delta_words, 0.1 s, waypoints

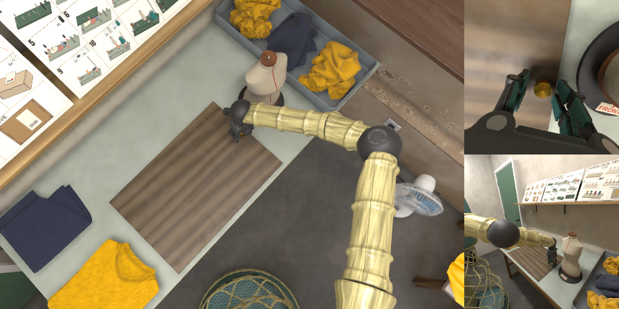R 29 1417 473, 1 100 0, 81 -1 59, 51. Base. Camera 1452, -1 97 26, 100 1 0

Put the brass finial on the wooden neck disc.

R right 1 up 1 tipaway 0 close 41 B500500500
